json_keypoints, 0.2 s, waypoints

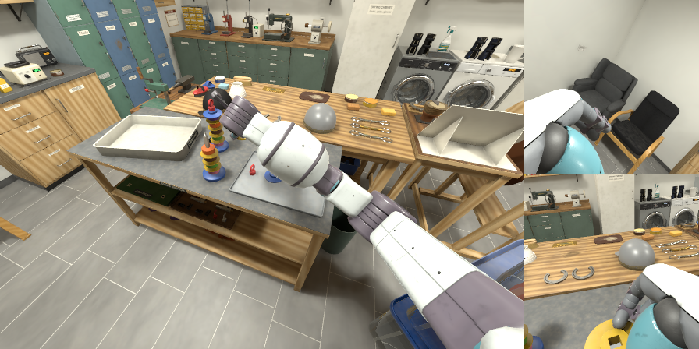R 814 45 269, 44 38 -82, 67 -74 2, 17, tips 24 31 134, 25 83 135, 9 55 83. L 498 492 619, 70 49 -52, 58 -82 0, 119, tips 21 14 152, 30 -130 154, 6 -130 154. Base. Head -2 45. Camera 159 -3 688, 71 -3 -70, -4 -100 0
{"right": {"points": [761.5, -0.1, 367.1, 801.5, 59.1, 268.8, 826.5, 31.3, 269.4], "thumb": [24.5, 31.4, 133.6], "index": [25.5, 83.4, 135.4], "middle": [8.8, 54.9, 82.5]}, "left": {"points": [414.3, 432.6, 681.6, 538.0, 435.2, 619.0, 457.9, 548.7, 619.6], "thumb": [21.4, 13.5, 151.9], "index": [29.9, -129.6, 153.6], "middle": [5.8, -130.1, 154.5]}, "base": [0.0, 0.0, 0.000], "head": [-0.038, 0.779]}

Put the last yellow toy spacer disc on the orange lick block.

{"right": {"points": [761.7, 54.3, 367.2, 802.1, 112.7, 269.0, 825.3, 87.5, 269.4], "thumb": [25.5, 33.4, 132.6], "index": [25.8, 80.3, 134.3], "middle": [8.8, 54.9, 82.6]}, "left": {"points": [414.2, 432.7, 681.8, 537.9, 435.2, 619.1, 457.8, 548.8, 619.7]}}
